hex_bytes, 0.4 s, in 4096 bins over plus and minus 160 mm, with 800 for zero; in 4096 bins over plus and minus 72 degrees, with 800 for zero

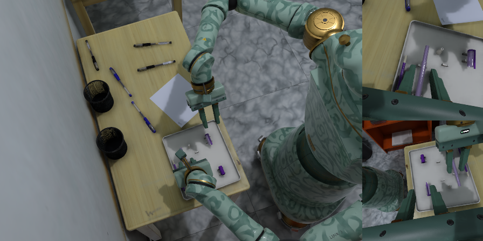R 64 1035 420, 19 82 -54, -93 -2 -37, 30. L -15 1137 312, -19 82 54, 94 -1 34, 29. Base. Camera 1160, -3 92 38, 100 3 0

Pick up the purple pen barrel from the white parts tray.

800800800800800800BA87FB7FD80C80380C802FFE800800800
